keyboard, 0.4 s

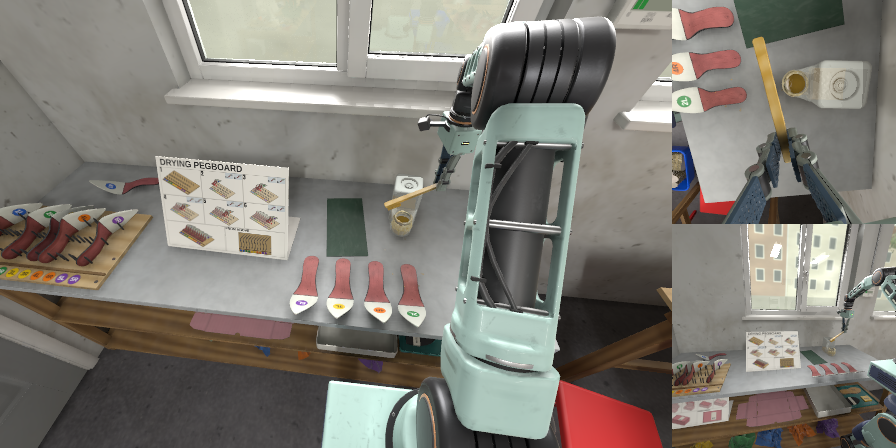R 291 497 591, 2 100 0, -5 0 100, 13. Base. Head 6 49. Camera 763, 0 75 66, 100 0 0

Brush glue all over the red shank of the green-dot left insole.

> r1 w1 x4
